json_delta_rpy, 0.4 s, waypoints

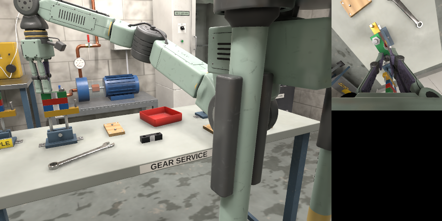R 728 353 199, 0 0 -100, -82 57 0, 16. Base. Camera -121 381 336, 84 -46 -29, -49 -87 -2

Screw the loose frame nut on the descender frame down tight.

{"arm": {"position": {"x": -1.3, "y": 4.3, "z": -0.1}, "rotation": {"roll": 0.3, "pitch": -0.4, "yaw": -53.8}, "grip": 0.00}}
